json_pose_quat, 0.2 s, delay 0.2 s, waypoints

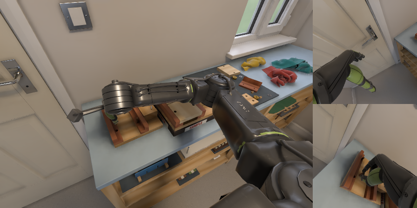R 477 -52 108, 7 -1 -100, 100 2 7, 0, tips 15 36 124, 16 58 125, 7 44 69, -10 41 61, -22 40 55. L 479 332 317, 0 -1 -100, -100 0 0, 96, tips 15 12 123, 21 -106 124, 4 -106 125, -13 -107 122, -28 -104 102. Base. Camera 96 -35 516, 65 -33 -69, -45 -89 0
{"right": {"position": [0.477, -0.052, 0.108], "rotation": [0.028, 0.699, 0.715, 0.021], "gripper": 0.000, "thumb": [0.015, 0.036, 0.124], "index": [0.016, 0.058, 0.125], "middle": [0.007, 0.044, 0.069], "ring": [-0.010, 0.041, 0.061], "little": [-0.022, 0.040, 0.055]}, "left": {"position": [0.479, 0.332, 0.317], "rotation": [0.003, 0.706, -0.708, 0.001], "gripper": 0.096, "thumb": [0.015, 0.012, 0.123], "index": [0.021, -0.106, 0.124], "middle": [0.004, -0.106, 0.125], "ring": [-0.013, -0.107, 0.122], "little": [-0.028, -0.104, 0.102]}, "base": [0.000, 0.000, 0.000]}

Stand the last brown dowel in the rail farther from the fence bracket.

{"right": {"position": [0.479, -0.046, 0.097], "rotation": [0.027, 0.696, 0.717, 0.025], "thumb": [0.015, 0.039, 0.123], "index": [0.016, 0.056, 0.124], "middle": [0.006, 0.044, 0.069], "ring": [-0.010, 0.040, 0.062], "little": [-0.021, 0.040, 0.055]}, "left": {"position": [0.479, 0.331, 0.317], "thumb": [0.015, 0.011, 0.123]}, "base": [0.000, -0.001, 0.000]}
